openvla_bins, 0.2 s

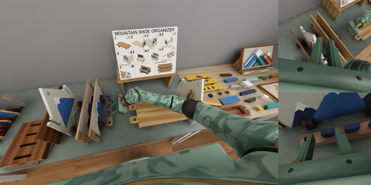R -180 120 604, -75 51 41, -19 -77 61, 44. L -467 -39 251, 42 -10 90, 83 44 -34, 12. Base. Camera 628, 0 -62 -78

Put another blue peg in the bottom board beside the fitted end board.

128 129 128 128 128 128 101 128 128 128 128 128 128 28 128 128 128
